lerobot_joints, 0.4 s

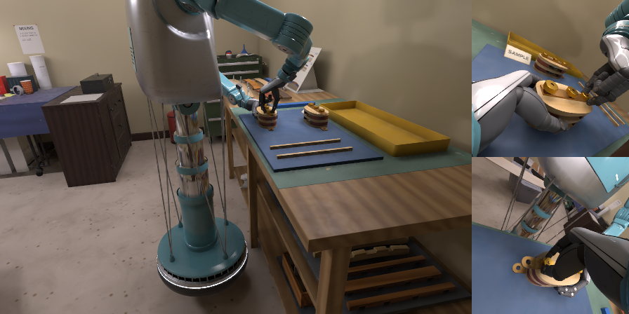R joints 61 38 -91 93 103 -69 -91, 320 -135 948, 0 0 -100, -74 67 0, 8, tips 13 31 124, 16 63 125, 7 45 62. L joints 30 25 -83 75 20 15 97, 340 -61 901, -25 -92 -31, -97 25 6, 70, tips 16 -4 125, 21 -91 126, 5 -88 126. Torso joints 467. Base. Camera -218 -1164 1266, 32 85 -41, 93 -37 -5
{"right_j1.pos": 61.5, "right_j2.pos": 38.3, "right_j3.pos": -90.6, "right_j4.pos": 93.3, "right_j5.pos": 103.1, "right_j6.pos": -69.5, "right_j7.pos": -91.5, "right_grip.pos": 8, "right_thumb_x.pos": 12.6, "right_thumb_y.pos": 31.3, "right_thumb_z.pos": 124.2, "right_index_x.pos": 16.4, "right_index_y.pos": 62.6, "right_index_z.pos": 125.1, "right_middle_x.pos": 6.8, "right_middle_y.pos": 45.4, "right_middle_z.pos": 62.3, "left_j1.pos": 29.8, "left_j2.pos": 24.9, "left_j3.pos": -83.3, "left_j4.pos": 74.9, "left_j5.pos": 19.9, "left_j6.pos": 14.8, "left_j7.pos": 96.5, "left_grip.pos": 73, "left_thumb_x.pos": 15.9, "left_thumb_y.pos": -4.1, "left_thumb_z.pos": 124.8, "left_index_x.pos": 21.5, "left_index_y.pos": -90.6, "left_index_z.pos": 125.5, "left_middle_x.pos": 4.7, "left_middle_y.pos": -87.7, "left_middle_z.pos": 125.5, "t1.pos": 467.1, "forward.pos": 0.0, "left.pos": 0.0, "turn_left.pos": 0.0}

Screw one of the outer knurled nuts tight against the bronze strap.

{"right_j1.pos": 60.1, "right_j2.pos": 43.3, "right_j3.pos": -90.7, "right_j4.pos": 98.5, "right_j5.pos": 101.3, "right_j6.pos": -59.0, "right_j7.pos": -78.7, "right_grip.pos": 0, "right_thumb_x.pos": 24.9, "right_thumb_y.pos": 69.5, "right_thumb_z.pos": 105.1, "right_index_x.pos": 22.2, "right_index_y.pos": 27.6, "right_index_z.pos": 107.0, "right_middle_x.pos": 6.8, "right_middle_y.pos": 45.4, "right_middle_z.pos": 62.2, "left_j1.pos": 29.7, "left_j2.pos": 24.7, "left_j3.pos": -83.3, "left_j4.pos": 74.8, "left_j5.pos": 20.1, "left_j6.pos": 14.4, "left_j7.pos": 96.7, "left_grip.pos": 58, "left_thumb_x.pos": 20.7, "left_thumb_y.pos": -26.0, "left_thumb_z.pos": 123.8, "left_index_x.pos": 22.5, "left_index_y.pos": -73.5, "left_index_z.pos": 125.5, "left_middle_x.pos": 0.8, "left_middle_y.pos": -82.8, "left_middle_z.pos": 124.5, "t1.pos": 467.3, "forward.pos": 0.0, "left.pos": 0.1, "turn_left.pos": 0.0}
